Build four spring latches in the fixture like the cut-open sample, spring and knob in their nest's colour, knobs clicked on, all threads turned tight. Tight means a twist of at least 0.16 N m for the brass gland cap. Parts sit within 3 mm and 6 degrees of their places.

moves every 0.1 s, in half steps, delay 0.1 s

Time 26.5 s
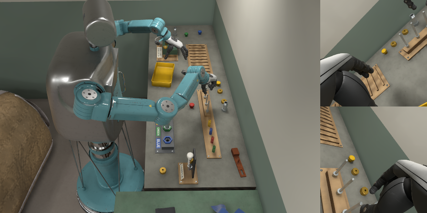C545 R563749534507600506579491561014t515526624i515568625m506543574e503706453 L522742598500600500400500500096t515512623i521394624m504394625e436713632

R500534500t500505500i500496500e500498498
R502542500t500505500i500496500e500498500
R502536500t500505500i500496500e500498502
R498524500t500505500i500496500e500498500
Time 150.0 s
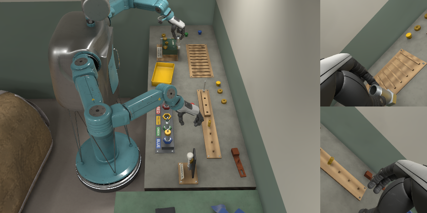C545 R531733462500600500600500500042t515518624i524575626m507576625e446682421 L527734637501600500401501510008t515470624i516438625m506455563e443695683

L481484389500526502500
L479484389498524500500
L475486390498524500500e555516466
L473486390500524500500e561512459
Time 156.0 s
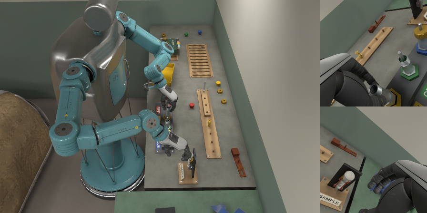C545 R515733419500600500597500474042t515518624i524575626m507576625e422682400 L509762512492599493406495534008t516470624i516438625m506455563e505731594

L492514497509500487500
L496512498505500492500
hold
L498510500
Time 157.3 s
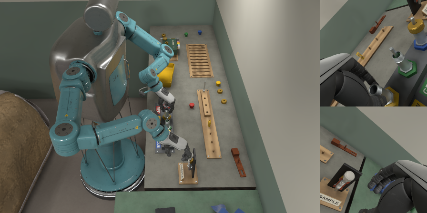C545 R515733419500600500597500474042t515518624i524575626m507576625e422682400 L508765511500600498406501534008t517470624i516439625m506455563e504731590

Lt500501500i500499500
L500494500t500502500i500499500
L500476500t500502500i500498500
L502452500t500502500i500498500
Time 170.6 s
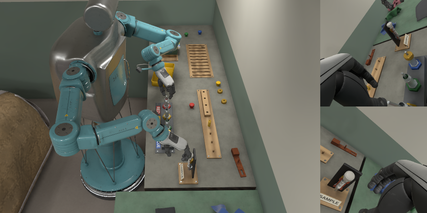C545 R515733419500600500597500474042t515518624i524575626m507576625e422682400 L507737511507600493429510570014t515473624i515433625m507456574e515713597

L509536507
L506532506
L504518504
hold
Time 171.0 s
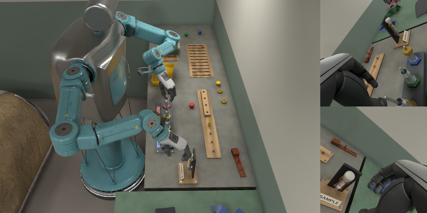C545 R515733419500600500597500474042t515518624i524575626m507576625e422682400 L509744512507600493429510570014t515473624i515433625m507456574e513716600

hold
hold
L500514500t500495500i500503500
L500526500
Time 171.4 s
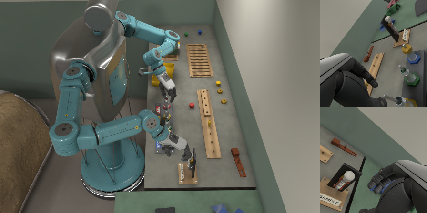C545 R515733419500600500597500474042t515518624i524575626m507576625e422682400 L509745513507600493429510570014t515473624i515433625m507456574e513716601

L500534500t500495500i500504500
L500530498t500496500i500504500
L500520500t500496500i500504500
Lt500496500i500504500
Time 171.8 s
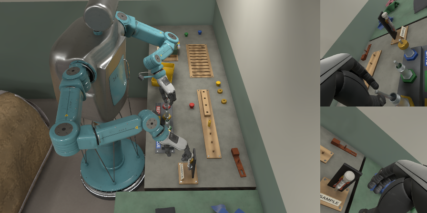C545 R515733419500600500597500474042t515518624i524575626m507576625e422682400 L509751513507600493429510570006t515467624i515438625m507456574e511719602

Lt500496500i501504500
Lt500496500i501504500
Lt500496500i501504500
Lt500496500i500504500
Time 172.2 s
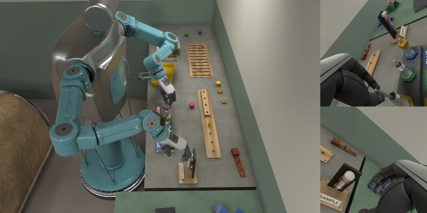C545 R515733419500600500597500474042t515518624i524575626m507576625e422682400 L509751513507600493429510570000t515463624i516442625m507456574e511720602

Lt500499500i500501500
Lt500495498i500504498m500500498
Lt500493497i501506497m500500497
Lm500500497
Lt500493498i501507498m500500497
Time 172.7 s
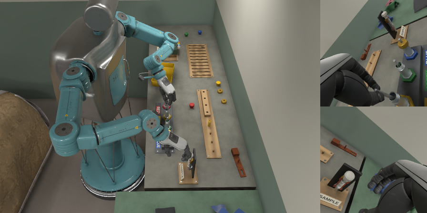C545 R515733419500600500597500474042t515518624i524575626m507576625e422682400 L509751513507600493429510570000t515461624i516444625m507456572e511720602

Lm500500497
Lm500500497
L498498498
L496494496t501493498m500500497
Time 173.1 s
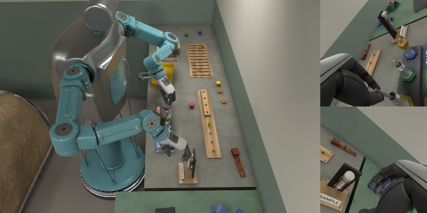C545 R515733419500600500597500474042t515518624i524575626m507576625e422682400 L509751513507600493429510570000t515461624i516444625m507456569e511720602

L494492494
L491494493
L494498494m500500497
hold
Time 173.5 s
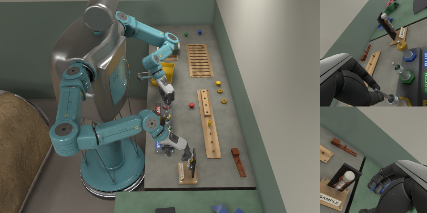C545 R515733419500600500597500474042t515518624i524575626m507576625e422682400 L507750511507600493429510570000t515461624i516444625m507456566e511720600

hold
L500500500
hold
hold
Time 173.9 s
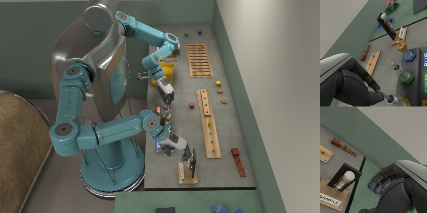C545 R515733419500600500597500474042t515518624i524575626m507576625e422682400 L507750511507600493429510570000t515461624i516444625m507456564e511720600

hold
L500514500e500500502
L500530500
L502536500
L500532500
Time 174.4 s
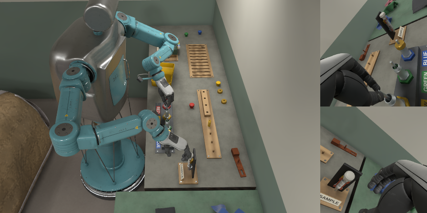C545 R515733419500600500597500474042t515518624i524575626m507576625e422682400 L507753511507600493429510570000t515461624i516444625m507456564e511720601

L500520500
hold
hold
hold
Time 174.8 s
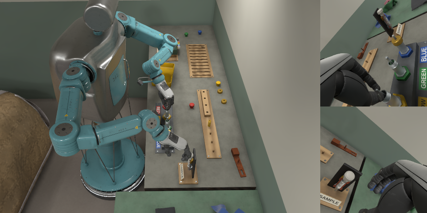C545 R515733419500600500597500474042t515518624i524575626m507576625e422682400 L508757511507599493429510570000t515461624i516444625m507456564e510722601

L500500500
hold
hold
hold
L500500500
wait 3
L500502500500498500500t501495499i501505499
L500504502500496500500t500499500i500501500
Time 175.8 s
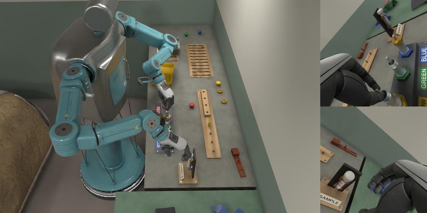C545 R515733419500600500597500474042t515518624i524575626m507576625e422682400 L508757511507600493429510570000t515461624i516444625m507456564e510722601

Lt500501500i500499500
L498502500t500501500i500499500
L500484500t500502500i500498500
L502462500t500503500i499497500
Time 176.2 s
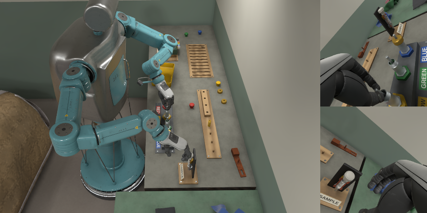C545 R515733419500600500597500474042t515518624i524575626m507576625e422682400 L507757511507600493428510569000t515463625i516442626m507456564e510723601

L514444497t500507500i499494500m500500502
L532440494500498500500t500512500i499489500m500502504
L559456485500496502500t500511500m500501507
L583482479502494502500m499500505e516470495
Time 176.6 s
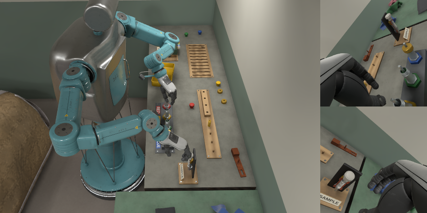C545 R515733419500600500597500474042t515518624i524575626m507576625e422682400 L512746510507600493428510568011t515471625i515434626m507457567e512718599

L597506478502494502500i500497500m499499504
L601520478502494500500m500500502
L599530478500494500500m500500502
L599534478500494500500m500500502
